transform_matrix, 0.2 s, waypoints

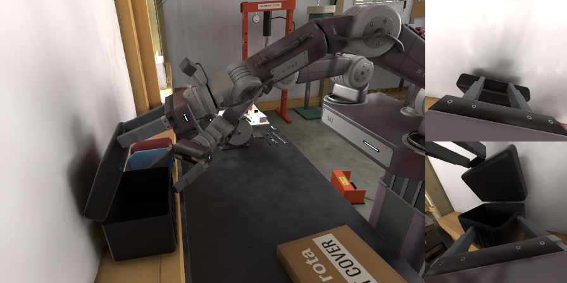R 736 74 92, 73 66 -18, 67 -75 -1, 110. L 783 142 261, 95 0 -32, 0 -100 0, 60. Camera 671 666 483, -11 -89 -45, -99 15 -6
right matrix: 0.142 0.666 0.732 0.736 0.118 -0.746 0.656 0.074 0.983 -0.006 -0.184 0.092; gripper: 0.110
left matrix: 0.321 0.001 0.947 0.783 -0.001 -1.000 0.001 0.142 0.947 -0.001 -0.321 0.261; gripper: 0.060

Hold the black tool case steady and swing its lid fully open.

right matrix: 0.141 0.667 0.732 0.736 0.120 -0.745 0.656 0.074 0.983 -0.005 -0.185 0.091
left matrix: 0.286 0.000 0.958 0.792 0.003 -1.000 -0.001 0.138 0.958 0.003 -0.286 0.267; gripper: 0.040
